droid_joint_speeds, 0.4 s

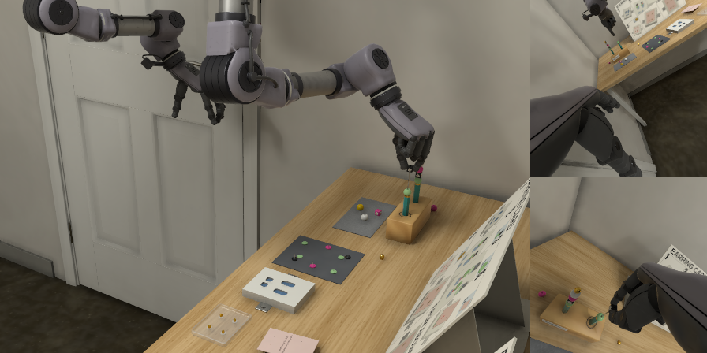R joints -22 13 105 -26 -79 86, 296 -437 166, 0 -1 -100, 24 -97 1, 1, tips 15 33 124, 21 55 126, 5 45 64, -12 43 57, -28 39 52. L joints -43 -6 126 31 -68 -73, 160 156 136, 0 0 -100, -50 86 0, 96, tips 15 12 123, 26 -105 124, 5 -106 125, -16 -106 122, -40 -102 103. Torso joints 687. Base. Camera -699 -1166 699, 58 70 -42, 77 -64 1

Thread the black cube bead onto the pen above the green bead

[0.02, -0.03, -0.23, -0.02, 0.20, 0.09, 1.00, 0.000, 0.000, 0.000, 0.000, 0.000, 0.000, 0.000, 0.000, 0.000, 0.000, 0.000, 0.000, 0.000, 0.000, 0.000, 0.00, 0.00, 0.00, 0.00, 0.00, 0.00, 0.00, 0.000, 0.000, 0.000, 0.000, 0.000, 0.000, 0.000, 0.000, 0.000, 0.000, 0.000, 0.000, 0.000, 0.000, 0.000, 0.000, 0.000, 0.000, 0.000]
